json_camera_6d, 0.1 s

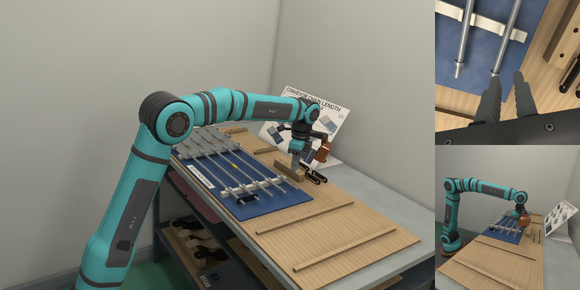R 292 84 1342, -7 91 40, 47 -33 82, 17. Camera 705, 7 -91 -40
{"arm": {"position": [0.292, 0.084, 1.342], "rotation": [-0.882, -0.248, 0.400, 0.465, -0.326, 0.823], "gripper": 0.017}}

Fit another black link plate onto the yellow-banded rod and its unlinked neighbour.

{"arm": {"position": [0.357, 0.073, 1.391], "rotation": [-0.663, -0.349, 0.662, 0.745, -0.226, 0.628], "gripper": 0.017}}
